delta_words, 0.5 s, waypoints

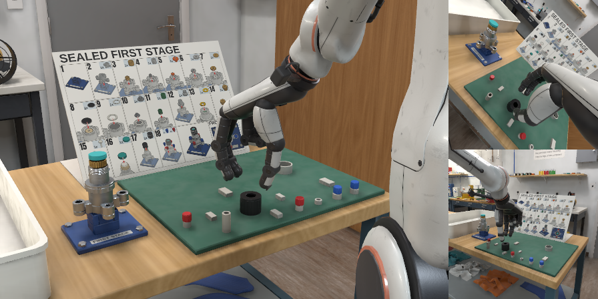R 43 322 813, -1 100 1, -76 -1 64, 51, tips 21 30 176, 34 103 178, 9 102 178, -14 57 93, -30 55 84. Base. Camera 406, 0 32 95, 100 0 0

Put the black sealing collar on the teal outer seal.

R right 15 down 16 away 3 ccw 4 close 1t500500500i500500500m500500500r500500499l501500500 B500500500
